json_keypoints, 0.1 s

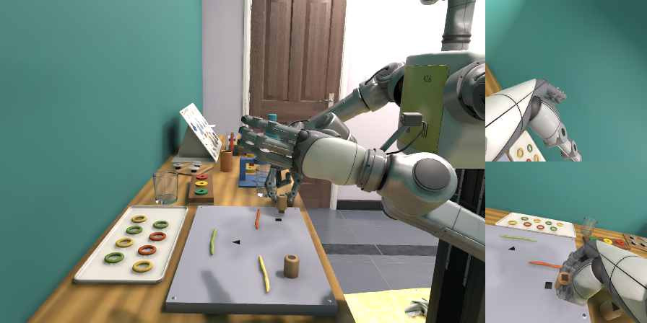R 481 13 75, 13 34 -93, 94 -35 0, 23, tips 15 29 134, 25 68 135, 7 68 135, -12 47 60. L 547 367 326, 59 -79 17, -78 -62 -13, 104, tips 9 10 133, 25 -112 135, 7 -113 135, -11 -113 131. Camera 618 952 417, -3 -97 -25, -100 2 2
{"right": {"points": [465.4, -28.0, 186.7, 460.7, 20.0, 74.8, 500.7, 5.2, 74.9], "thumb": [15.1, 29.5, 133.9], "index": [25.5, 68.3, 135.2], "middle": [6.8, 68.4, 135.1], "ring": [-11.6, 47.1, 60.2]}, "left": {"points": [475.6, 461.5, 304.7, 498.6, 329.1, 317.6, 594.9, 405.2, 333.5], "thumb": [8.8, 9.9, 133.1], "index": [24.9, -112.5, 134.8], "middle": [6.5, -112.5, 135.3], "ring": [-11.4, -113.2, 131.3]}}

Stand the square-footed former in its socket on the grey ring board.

{"right": {"points": [467.5, -22.5, 186.2, 469.9, 22.8, 74.3, 495.7, 13.2, 74.4], "thumb": [14.3, 43.1, 130.6], "index": [24.5, 60.1, 133.2], "middle": [6.6, 63.4, 133.5]}, "left": {"points": [475.5, 461.6, 304.8, 498.5, 329.2, 317.6, 594.8, 405.3, 333.5]}}
